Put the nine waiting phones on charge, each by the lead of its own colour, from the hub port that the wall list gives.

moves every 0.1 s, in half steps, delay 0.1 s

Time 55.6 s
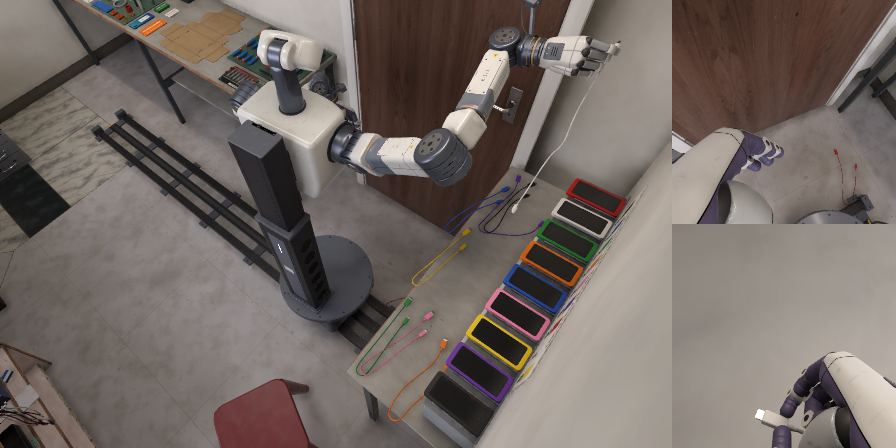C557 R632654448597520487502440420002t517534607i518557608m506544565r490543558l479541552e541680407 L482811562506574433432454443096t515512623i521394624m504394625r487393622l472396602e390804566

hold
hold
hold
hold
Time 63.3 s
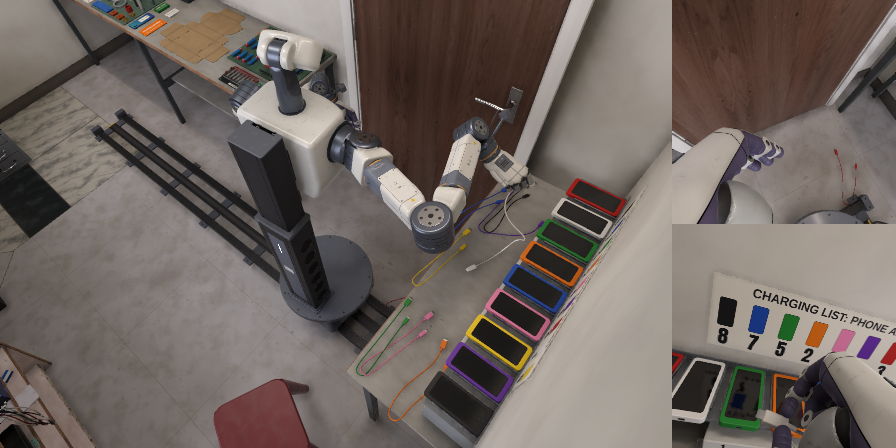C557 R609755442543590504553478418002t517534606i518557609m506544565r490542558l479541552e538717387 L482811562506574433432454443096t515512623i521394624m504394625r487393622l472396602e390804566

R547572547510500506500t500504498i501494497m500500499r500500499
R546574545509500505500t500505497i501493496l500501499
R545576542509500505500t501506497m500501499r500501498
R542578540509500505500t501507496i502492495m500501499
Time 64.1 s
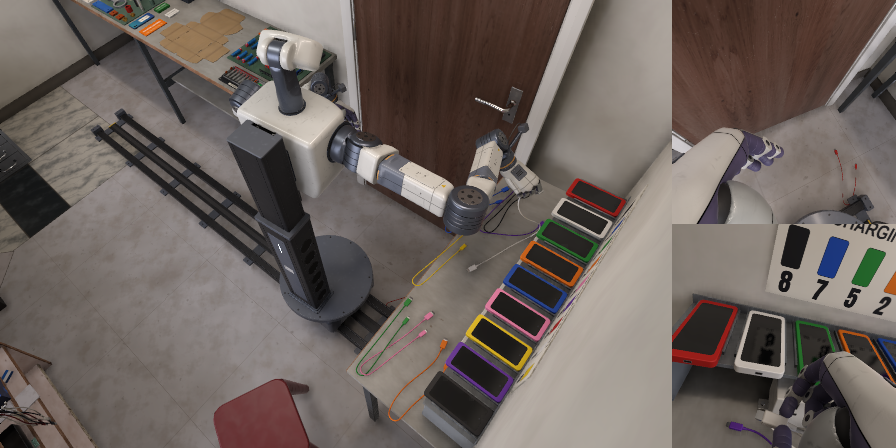C557 R627787461536592514554492416002t517534606i519557609m506545563r490543556l478542551e560725403 L482811562506574433432454443096t515512623i521394624m504394625r487393622l472396602e390804566

R540582530505500503500
R540582527503500502500
R538586526503500502500
R536590521
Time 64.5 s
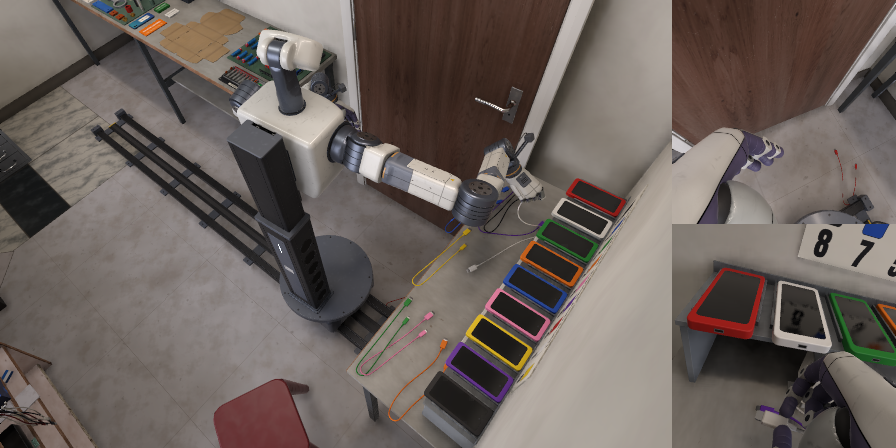C557 R636805467533593518554497416002t517534606i519557609m506545563r490543556l478542551e568731413 L482811562506574433432454443096t515512623i521394624m504394625r487393622l472396602e390804566

R533590514
R527586509
R519580506
R512564503e512520532
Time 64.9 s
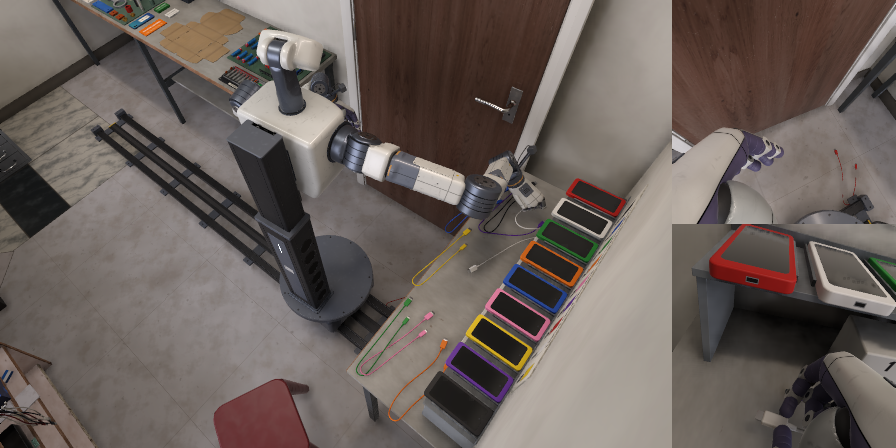C557 R643823471532593519554498416002t517534606i519557609m506545563r490543556l478542551e573740423 L482811562506574433432454443096t515512623i521394624m504394625r487393622l472396602e390804566

R504544500e508514523
R502520501
Rt501505497i501493496m500500499
Rt501504498i501494497
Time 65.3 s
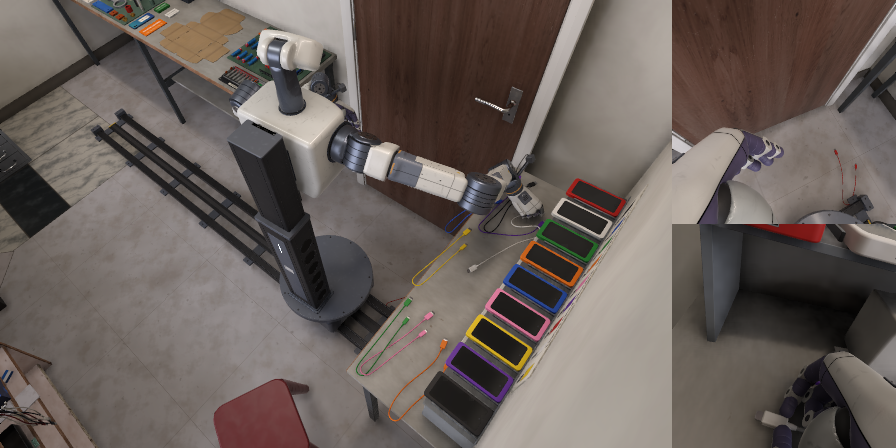C557 R645833471533593519554498416002t517534606i519557608m506545563r490543556l478542551e575743428 L482811562506574433432454443096t515512623i521394624m504394625r487393622l472396602e390804566

Rt501505497i501493496
Rt501506497
Rt500507497i501492496
hold
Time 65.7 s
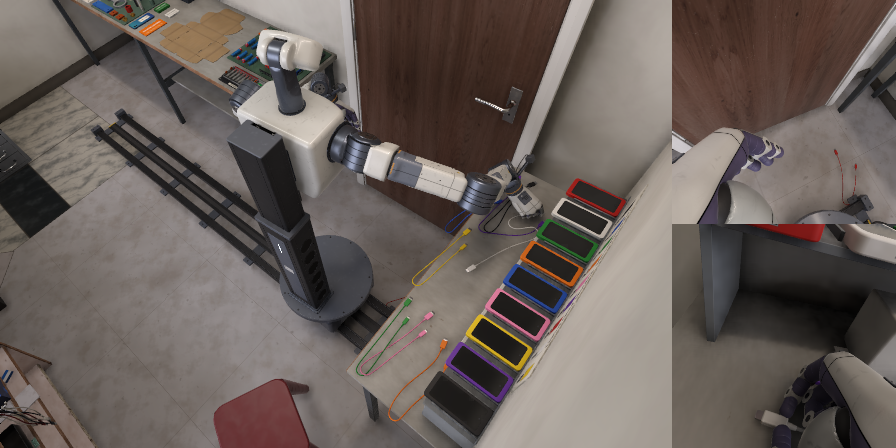C557 R645833471533593519554498416002t518534606i519557608m507545562r490543556l478542551e575744428 L482811562506574433432454443096t515512623i521394624m504394625r487393622l472396602e390804566

Rt500503499i500496498
Rt500499500i500501500
Rt500497500i500502500
Rt500495501i500505500
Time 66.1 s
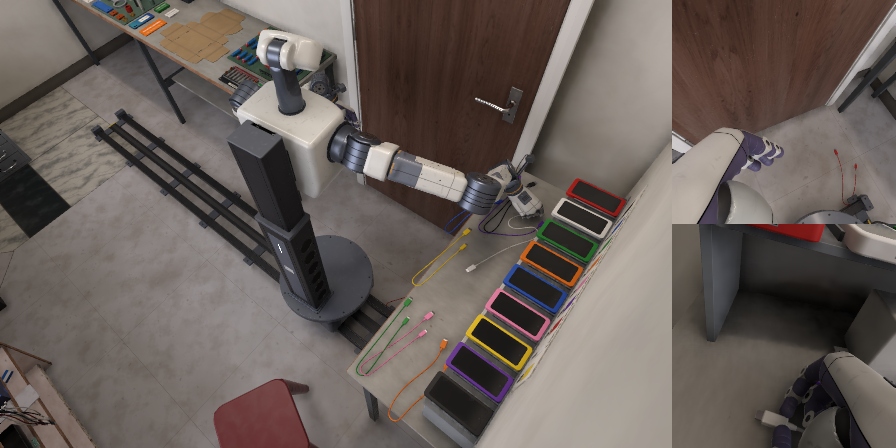C557 R645833471533593519554498416003t518534606i519557609m507545562r490543556l478542551e575744428 L482811562506574433432454443096t515512623i521394624m504394625r487393622l472396602e390804566

Rt500491502i499510500m500499503r500498502l500499502
Rt499490502i498510499m500498507r500498504l501498503
Rt499491501i499505499m500499508r500497504l501497504
Rt498494500m500499507r500499506l500499505
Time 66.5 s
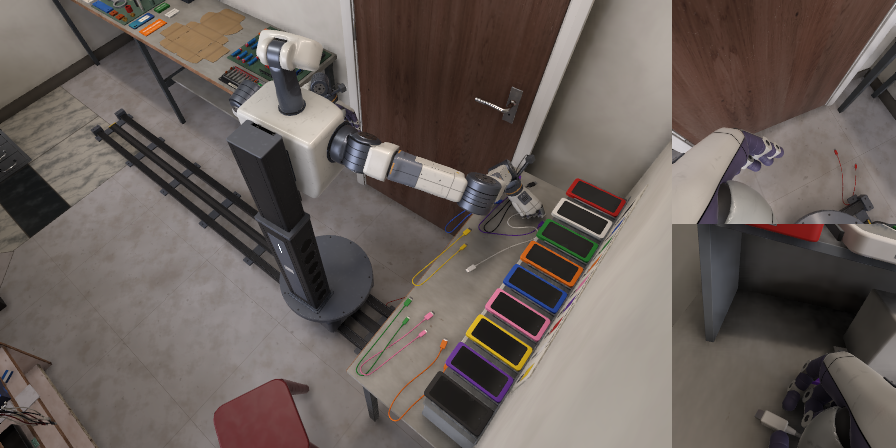C557 R644833471533593519554498416013t518527606i518566608m507544565r490542558l478541553e575743428 L482811562506574433432454443096t515512623i521394624m504394625r487393622l472396602e390804566

Ri500499500m500500505
Rr500500504
Rl501500502
Rt499499501m500500501r500500502
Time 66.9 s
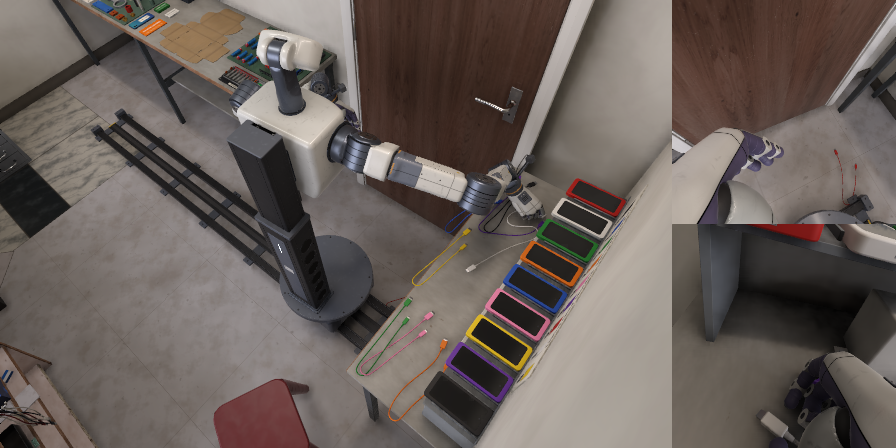C557 R644833471533593519554498416017t517523606i518567608m507543573r490540564l478540558e575743428 L482811562506574433432454443096t515512623i521394624m504394625r487393622l472396602e390804566

R499496502
R499486502t499500501l500500501
R499470502t499501500
R498454503t501504500
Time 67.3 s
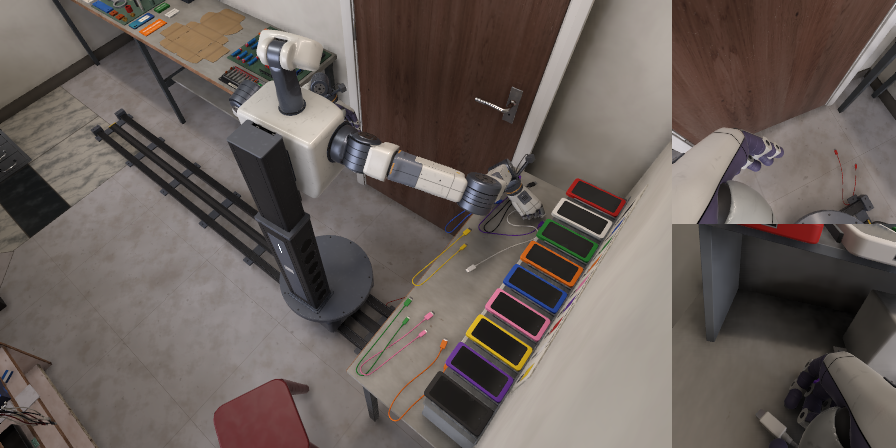C557 R644832471533593519554498416017t517523607i518567608m506543574r490540566l479539559e574743428 L482811562506574433432454443096t515512623i521394624m504394625r487393622l472396602e390804566

R498448503t501504500
R498448503
R499462502
R501480503
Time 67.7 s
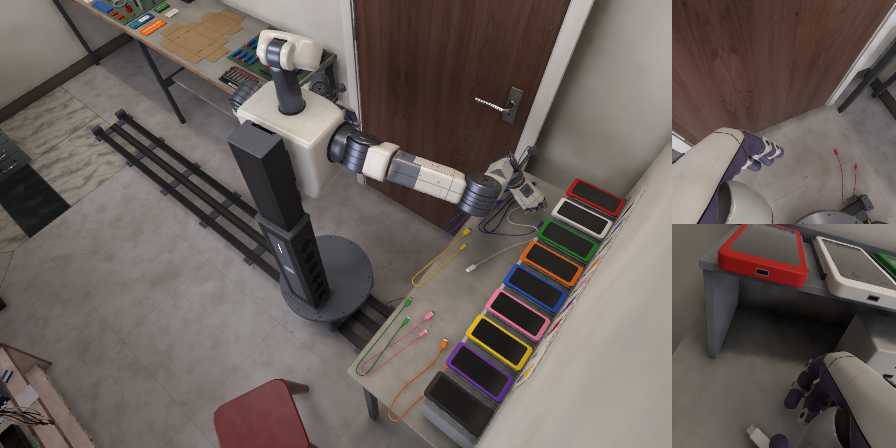C557 R644822472533593519554498416013t517527607i518567608m506543574r490540566l479539560e573739424 L482811562506574433432454443096t515512623i521394624m504394625r487393622l472396602e390804566

hold
hold
hold
hold
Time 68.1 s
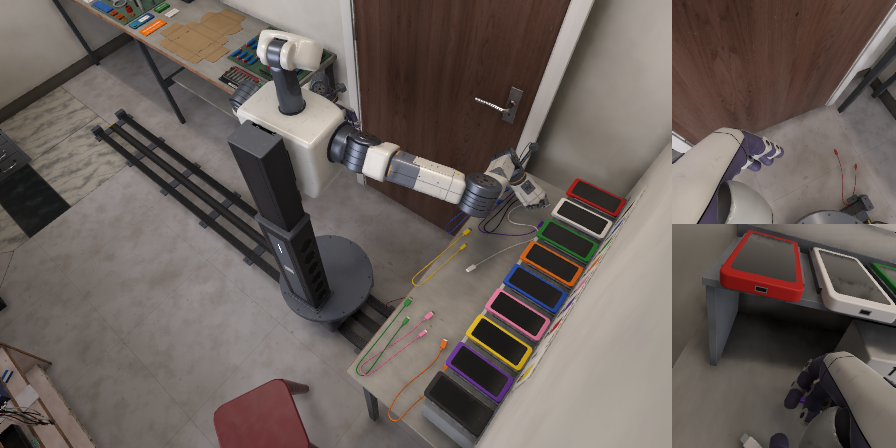C557 R644820472533593519554498416013t517527607i518567608m506543574r490540566l479539560e573739423 L482811562506574433432454443096t515512623i521394624m504394625r487393622l472396602e390804566

hold
R500502500
hold
hold
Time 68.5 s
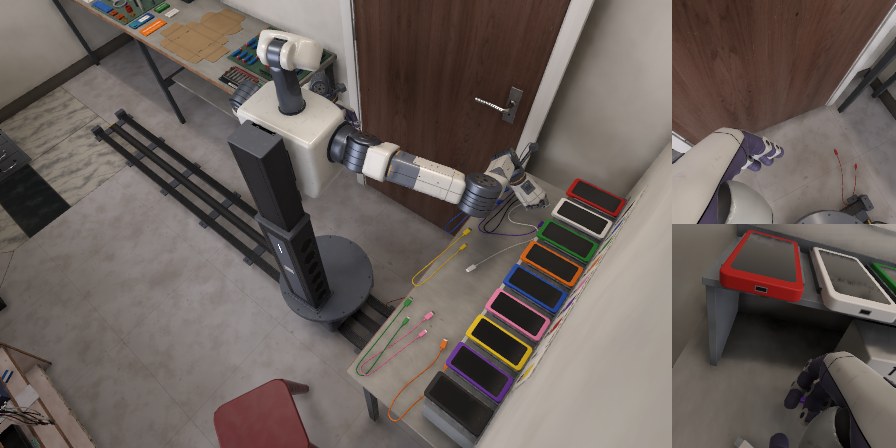C557 R644820472533593519554498416013t517527607i518567608m506543574r490540566l479539560e573739423 L482811562506574433432454443096t515512623i521394624m504394625r487393622l472396602e390804566

hold
hold
R500494500
R495462504
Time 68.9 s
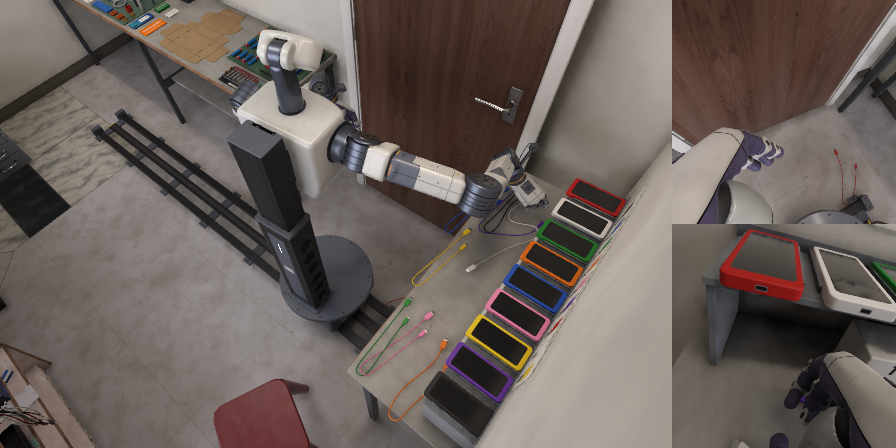C557 R644820472533593519554498416013t517527607i518567608m506543574r490540566l479539560e573739423 L482811562506574433432454443096t515512623i521394624m504394625r487393622l472396602e390804566

R490424510
R484402516
R480394519
R474396525
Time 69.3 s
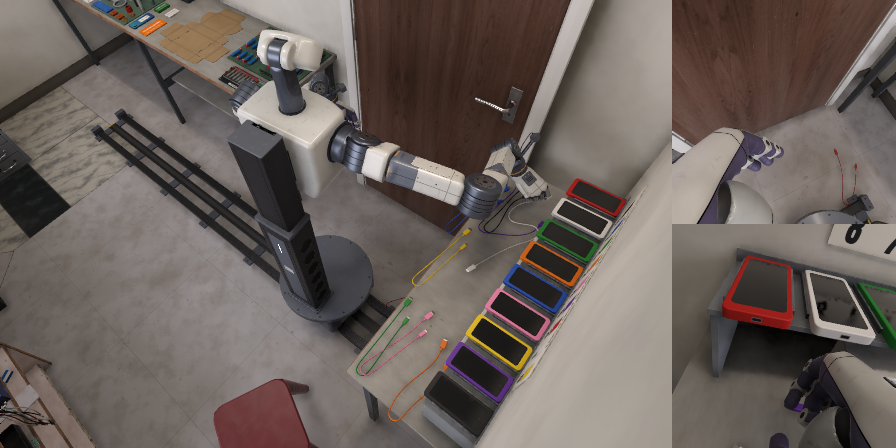C557 R642807474533593519554498416013t517527607i518567608m506543574r490540566l479539560e572735420 L482811562506574433432454443096t515512623i521394624m504394625r487393622l472396602e390804566

R471400527
R467404529
R466402531
R465404533
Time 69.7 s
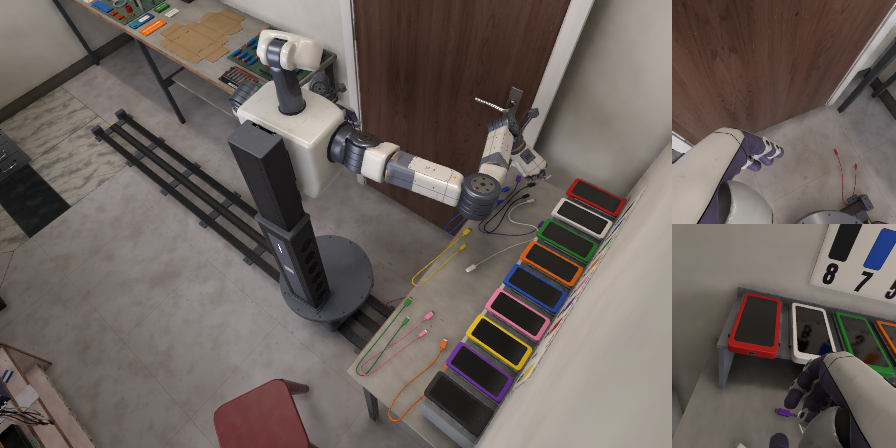C557 R636786479533593519554498416013t517527607i518567608m506543574r490540566l479539560e570732417 L482811562506574433432454443096t515512623i521394624m504394625r487393622l472396602e390804566

R466410531
R478444518
R492480507
hold
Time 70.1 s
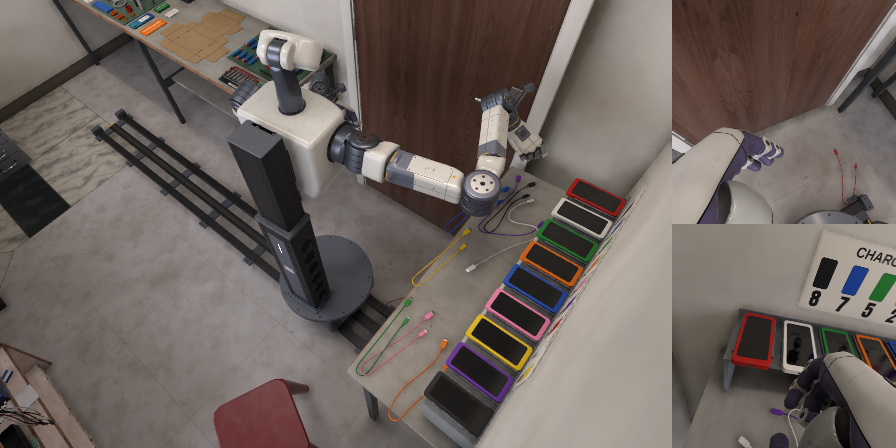C557 R629768485533593519554498416013t517527607i518567608m506543574r490540566l479539560e572731419 L482811562506574433432454443096t515512623i521394624m504394625r487393622l472396602e390804566

hold
hold
hold
R500504500 L500504500
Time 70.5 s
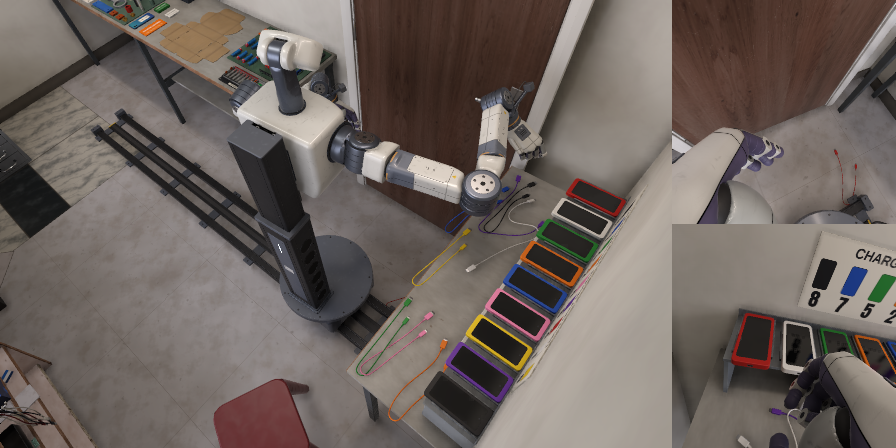C557 R629768485533593519554498416013t517527607i518567608m506543574r490540566l479539560e572731420 L482811562506574433432454443096t515512623i521394624m504394625r487393622l472396602e390804566

R502516501e500512500 L500516500e500516500
R502534501e500530500 L500534500e500534500
R500548500e498544499 L500548500e498546499
R500558500e499546497 L500556500e496546495
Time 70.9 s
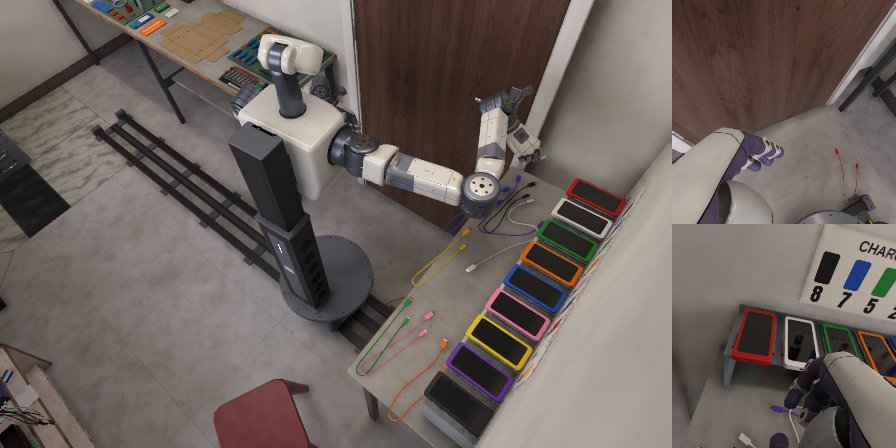C557 R629773485533593519554498416013t517527607i518567608m506543574r490540566l479539560e572734420 L482816562506574433432454443096t515512623i521394624m504394625r487393622l472396602e390807566

R500550500e498544499 L500550500e497544498
R500542500e500542500 L500544500e500542500
R500538500e500542500 L500540500e502542501
R500538500e500542500 L500538500e502542501
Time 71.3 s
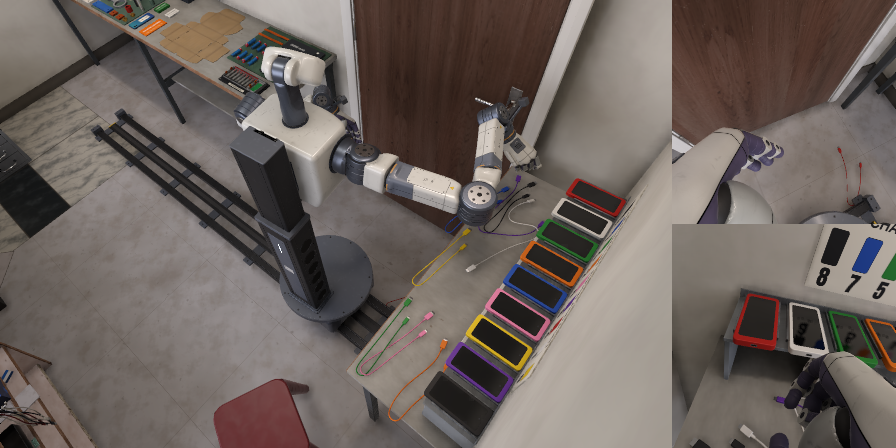C557 R629783485533593519554498416013t517527607i518567608m506543574r490540566l479539560e572743420 L482827562506574433432454443096t515512623i521394624m504394625r487393622l472396602e389816565

R500530500e500542500 L500528500e506540506
hold
hold
hold
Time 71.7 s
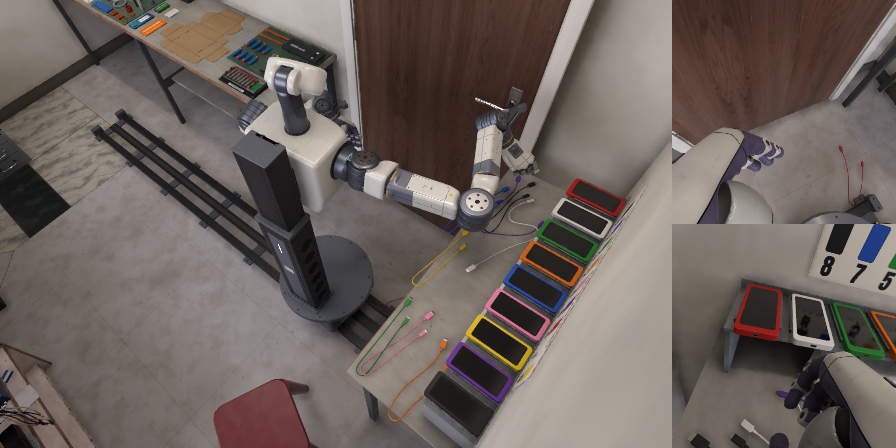C557 R629788485533593519554498416013t517527607i518567608m506543574r490540566l479539560e572751420 L482831562506574433432454443096t515512623i521394624m504394625r487393622l472396602e390824566

hold
L500502500
hold
R500500500500498500500
R499498502
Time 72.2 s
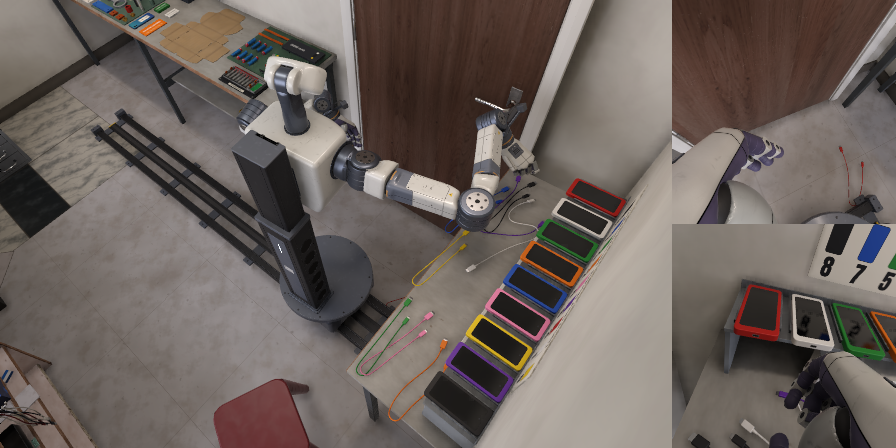C557 R629788485533593519554498416013t517527607i518567608m506543574r490540566l479539560e572751420 L482831562506574433432454443096t515512623i521394624m504394625r487393622l472396602e390824566

R500498504499496502500
R499496509497492501500
R501494510497490501500
R500492512495488501500
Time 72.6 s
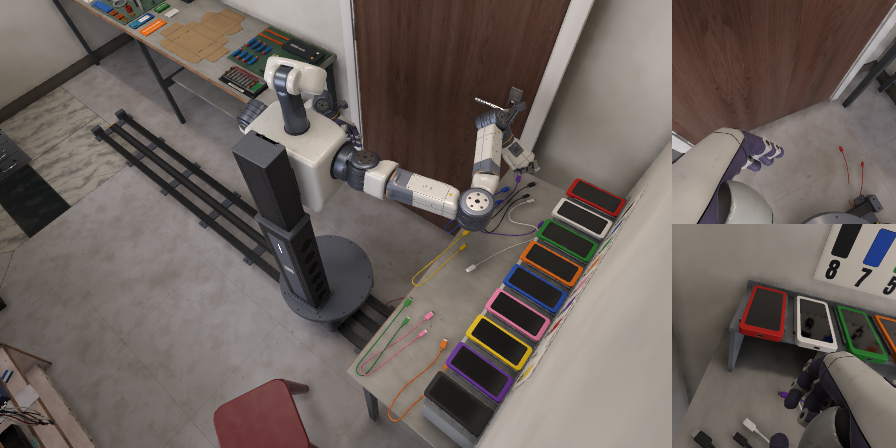C557 R629788486531593519558497419013t517527607i518567608m506543574r490540566l479539560e572751420 L482831562506574433432454443096t515512623i521394624m504394625r487393622l472396602e390824566

R498490515495484501500
R499488518495482501500
R500486521494480503500
R499486522492478502500
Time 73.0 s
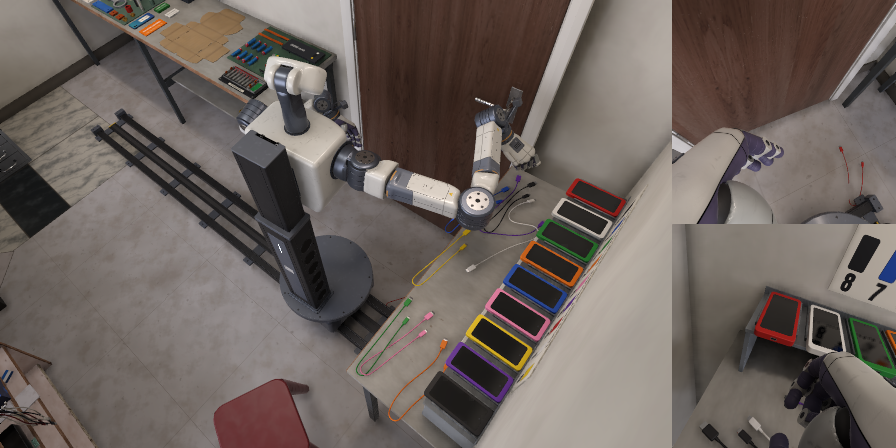C557 R629785489528594519567495426013t517527607i518567608m506543574r490540566l479539560e572751421 L482831562506574433432454443096t515512623i521394624m504394625r487393622l472396602e390824566

R498486524490474501500
R498484524490472501500e504508509 Le502500501
R498480524487470502500e504510509
R497480526486470501500e504508509
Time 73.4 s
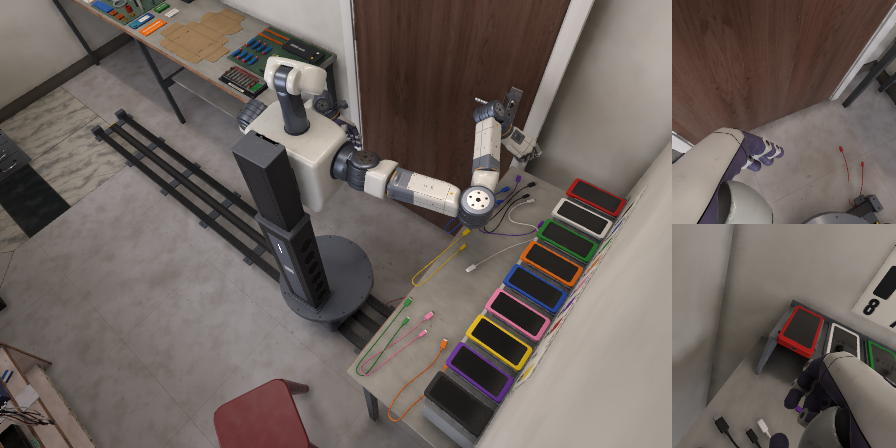C557 R628782494523596517580491440013t517527607i518567608m506543574r490540566l479539560e573751422 L482831562506574433432454443096t515512623i521394624m504394625r487393622l472396602e390824566

R497476529487468499500e503506511
R497478529485466498500e505506512
R496476528483464497500e504506509
R496472528481462496500e504506509
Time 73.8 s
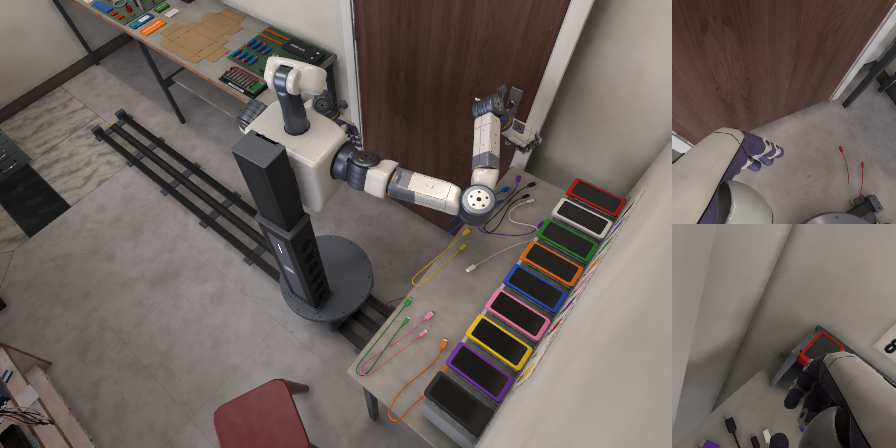C557 R628777500520597511591485462013t517527607i518567608m506543574r490540566l479539560e574753425 L482831562506574433432454443096t515512623i521394624m504394625r487393622l472396602e390824566

R496470528481460496500e504512514
R497470526480460495500e505510512
R496470523478458494500e503512511
R497466521477458492500e504508509
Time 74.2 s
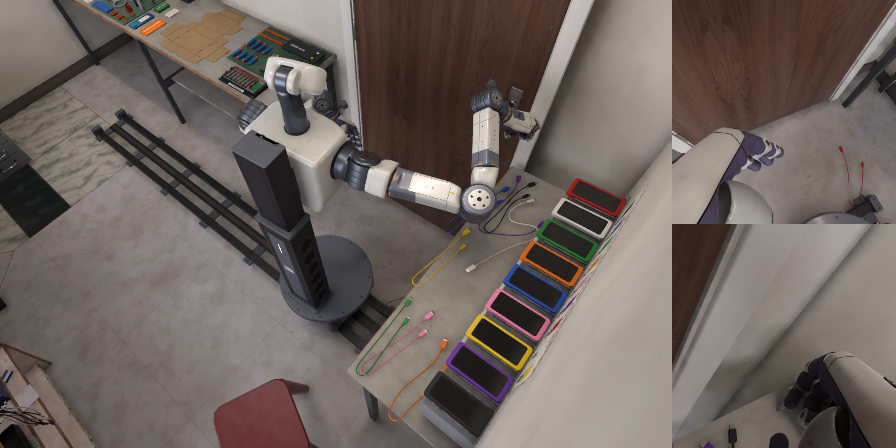C557 R627771505521598503597479492013t517527607i518567608m506543574r490540566l479539560e575755427 L482831562506574433432454443096t515512623i521394624m504394625r487393622l472396602e390824566

R498466520475458488500e503512511
R499462518473458487500e504516514
R500464516473458487500e503514511
R502464513472458484500e502512508
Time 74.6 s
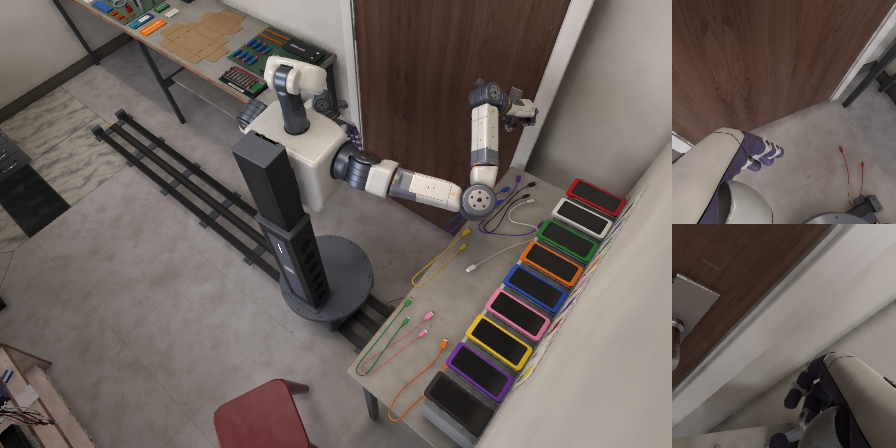C557 R627763509530595493593473526013t517527607i518567608m506543574r490540566l479539560e576757430 L482831562506574433432454443096t515512623i521394624m504394625r487393622l472396602e390823566

R504460509470458480500e502518508
R506460506468458479500e502520513
R507458500467460477500e501522514
R508458498467462474500e499524509
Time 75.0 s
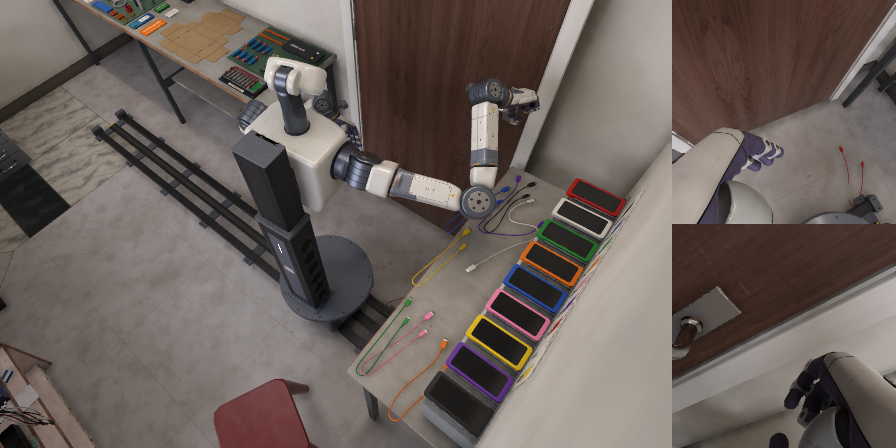C557 R628755510546587484576471558013t517527607i518567608m506543574r490540566l479539560e577761432 L482831562506574433432454443096t515512623i521394624m504394625r487393622l472396602e390824566

R511456493466464471500e499522509
R515454490466466471500e499526513
R516450488465468468500e499528513
R517448487465472464500e499530518
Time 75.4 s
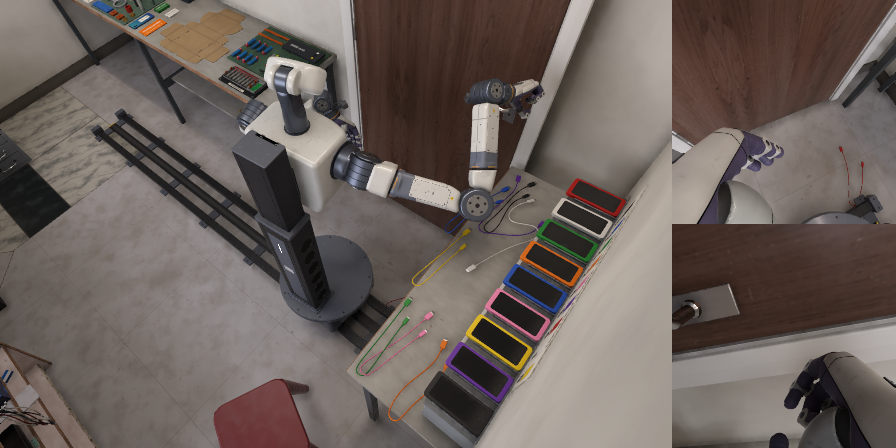C557 R631745508567571479552475582013t517527607i518567608m506543574r490540566l479539560e577766435 L482831562506574433432454443096t515512623i521394624m504394625r487393622l472396602e390824566

R517444482469474461500e498538524
R518438480473478459500e497548537
R518438480483484458500e495564562
R517442482497494461500e491572585
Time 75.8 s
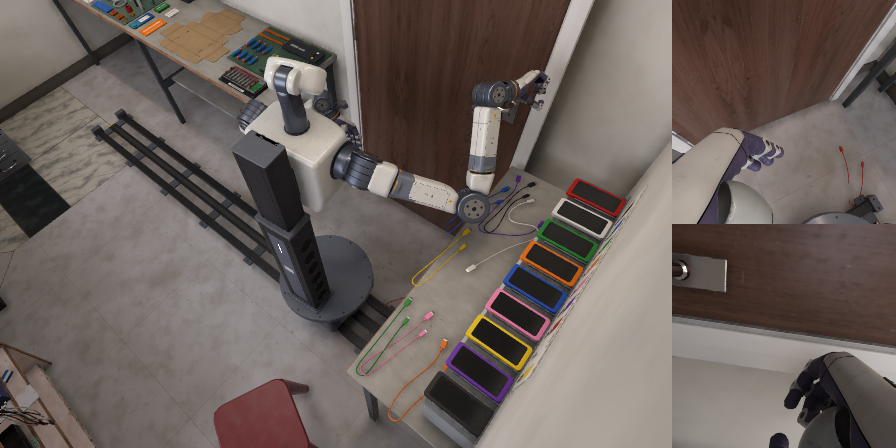C557 R636731505587545481530481593013t517527607i518567608m506543574r490540566l479539560e576773440 L482831562506574433432454443096t515512623i521394624m504394625r487393622l472396602e390824566

R515456486511502469500e484572599
R512470486519506479500e479562605
R509484484522510485500e473554611
R509496480524514491500e467546615
